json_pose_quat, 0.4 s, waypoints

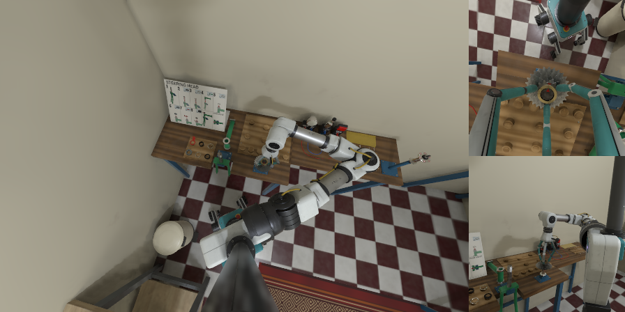R 313 -318 899, 0 0 -100, 82 57 0, 47, tips 0 -30 199, 26 15 200, -26 15 200. Base. Camera 106 -33 1782, 33 -14 -93, -41 -91 0
{"arm": {"position": [0.313, -0.318, 0.899], "rotation": [0.000, -0.463, -0.886, 0.001], "gripper": 0.047, "thumb": [0.000, -0.030, 0.199], "index": [0.026, 0.015, 0.200], "middle": [-0.026, 0.015, 0.200]}, "base": [0.000, 0.000, 0.000]}

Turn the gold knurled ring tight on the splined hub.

{"arm": {"position": [0.313, -0.317, 0.898], "rotation": [0.000, -0.479, -0.878, 0.002], "gripper": 0.026, "thumb": [0.000, -0.025, 0.199], "index": [0.021, 0.012, 0.200], "middle": [-0.021, 0.013, 0.200]}}
